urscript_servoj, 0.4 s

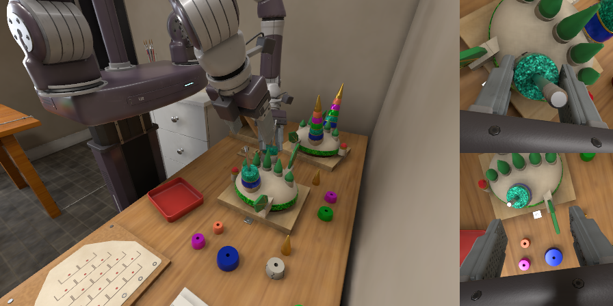R joints -6 13 39 97 51 37 58, 423 -46 1066, 5 47 -88, 100 -9 1, 68. L joints 22 28 63 88 97 40 19, 386 168 911, 33 -56 -76, -71 -68 19, 47. Torso joints 828. Base. Camera 606 -400 1251, -48 71 -51, 84 54 -3
servoj([-0.1047, 0.2266, 0.6799, 1.6884, 0.8984, 0.6393, 1.0038]) # right
rq_move(72) # right
servoj([0.3863, 0.4867, 1.1070, 1.5321, 1.6995, 0.6981, 0.3269]) # left
rq_move(128) # left
set_torso([0.828])
set_base([0.000, 0.000, 0.0000])

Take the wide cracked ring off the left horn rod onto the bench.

servoj([-0.2352, 0.2495, 0.6708, 1.6926, 0.9053, 0.5528, 1.1050]) # right
servoj([0.4443, 0.3182, 0.9758, 1.7298, 1.5207, 0.6985, 0.4847]) # left
rq_move(155) # left
